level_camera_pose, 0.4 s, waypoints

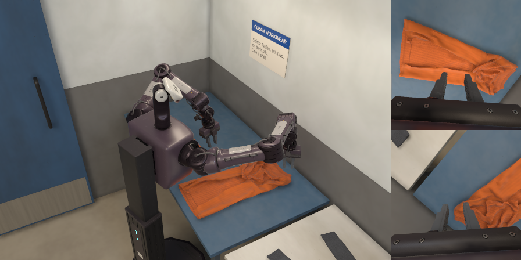R 466 1185 1321, 10 99 -1, -97 10 23, 27. L 79 1155 1476, 17 98 -2, 76 -12 64, 33. Base. Camera 2237, -1 58 81, 100 1 0
R617796580510599499403510523027 L520789619517598498576488564033 B500500500

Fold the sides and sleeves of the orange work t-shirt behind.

R616796580510599499403510523027 L520789619518598498576487564033 B538501391
